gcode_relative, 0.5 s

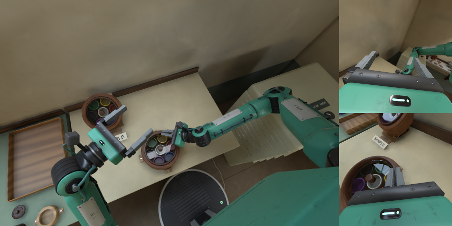R 483 2 99, 61 57 -56, 71 -70 7, 6. L 468 109 443, 29 -96 -7, -95 -29 13, 110. Camera 279 116 871, 34 -23 -91, -50 -86 3

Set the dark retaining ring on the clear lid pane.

T1 G91 G1 X-0.6 Y0.3 Z-9.5 A2.1 B1.9 C0.1 S0.4
